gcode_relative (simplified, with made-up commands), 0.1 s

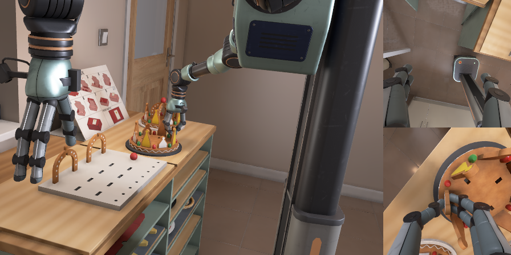R 316 -682 73, 5 3 -100, 81 58 5, 3, tips 0 -10 145, 12 10 146, -12 9 147. L 387 343 344, 0 0 -100, 0 -100 0, 126, tips 0 75 145, 12 -74 147, -12 -74 147. Base. Camera 144 881 573, 6 -96 -29, -99 -9 10

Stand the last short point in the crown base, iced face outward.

T1 G91 G1 X-0.3 Y0.1 Z-2.2 A0.0 B0.0 C0.0 S0.0
